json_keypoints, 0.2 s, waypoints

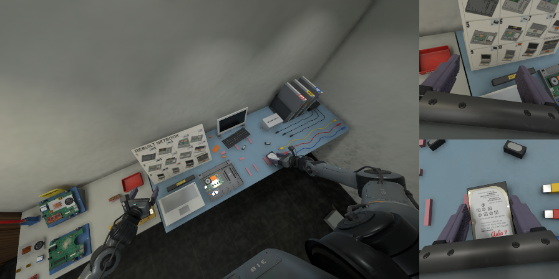R 315 -591 37, 62 19 -76, 14 -98 -12, 69. L 446 209 233, 71 -32 -63, -42 -91 0, 94. Base. Camera 217 -29 967, 41 -21 -89, -45 -89 0
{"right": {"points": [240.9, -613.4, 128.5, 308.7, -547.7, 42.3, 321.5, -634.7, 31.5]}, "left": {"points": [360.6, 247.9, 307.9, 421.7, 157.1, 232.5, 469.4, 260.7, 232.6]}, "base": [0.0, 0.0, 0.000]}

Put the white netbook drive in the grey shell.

{"right": {"points": [241.8, -605.0, 149.5, 310.4, -544.1, 62.7, 321.7, -621.3, 53.1]}, "left": {"points": [360.8, 247.6, 308.0, 421.8, 156.9, 232.6, 469.5, 260.4, 232.8]}, "base": [-0.1, 0.0, 0.000]}
